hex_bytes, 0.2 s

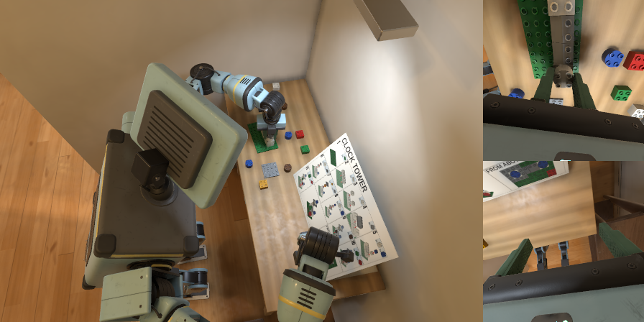R 163 912 176, 0 100 0, 13 0 -99, 110. L 92 1052 721, 1 100 0, 100 -1 2, 30. Base. Camera 1116, -2 87 50, 100 3 0

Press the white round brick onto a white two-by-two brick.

8008008008008008000008008007B37F18017FD9B4800800800
